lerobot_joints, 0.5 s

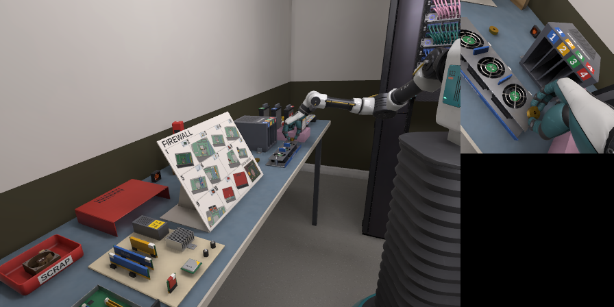R joints 12 54 87 56 -63 -4, 483 -539 55, 0 0 -100, 100 1 0, 19, tips 14 30 123, 24 64 125, 6 64 124, -10 40 62, -21 39 56. Torso joints 395. Base. Camera 563 854 479, 17 -92 -34, -99 -16 -6
{"j1.pos": 12.0, "j2.pos": 54.3, "j3.pos": 86.8, "j4.pos": 55.9, "j5.pos": -62.6, "j6.pos": -3.9, "grip.pos": 19, "thumb_x.pos": 14.3, "thumb_y.pos": 30.3, "thumb_z.pos": 123.4, "index_x.pos": 23.8, "index_y.pos": 64.4, "index_z.pos": 124.9, "middle_x.pos": 6.2, "middle_y.pos": 63.6, "middle_z.pos": 124.4, "ring_x.pos": -9.7, "ring_y.pos": 39.9, "ring_z.pos": 62.4, "little_x.pos": -20.9, "little_y.pos": 39.3, "little_z.pos": 56.5, "t1.pos": 395.1, "forward.pos": 0.0, "left.pos": 0.0, "turn_left.pos": 0.0}

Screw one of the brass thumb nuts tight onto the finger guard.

{"j1.pos": 18.4, "j2.pos": 36.7, "j3.pos": 88.0, "j4.pos": 6.9, "j5.pos": -82.8, "j6.pos": 51.1, "grip.pos": 4, "thumb_x.pos": 17.3, "thumb_y.pos": 46.9, "thumb_z.pos": 118.4, "index_x.pos": 22.1, "index_y.pos": 55.8, "index_z.pos": 122.5, "middle_x.pos": 5.8, "middle_y.pos": 56.1, "middle_z.pos": 121.8, "ring_x.pos": -9.7, "ring_y.pos": 39.9, "ring_z.pos": 58.5, "little_x.pos": -20.9, "little_y.pos": 39.9, "little_z.pos": 52.4, "t1.pos": 395.1, "forward.pos": -0.1, "left.pos": 0.0, "turn_left.pos": 0.0}
